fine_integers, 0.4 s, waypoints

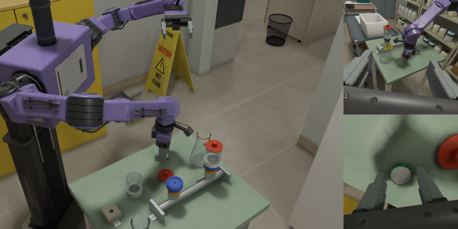R 489 -36 27, 0 0 -100, 14 -99 0, 53. L 431 310 340, 33 -91 -24, -94 -33 -5, 94. Base. Camera 744 -953 955, -19 76 -62, 96 28 4
48915,-3600,2729,31339,2174,-60,5286,43111,30999,33997,16472,-12188,13372,9400,0,0,0

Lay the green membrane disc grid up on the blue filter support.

48929,-3630,1375,31347,2160,32,5286,43041,31021,33979,16468,-12193,13375,9400,-22,1,-6
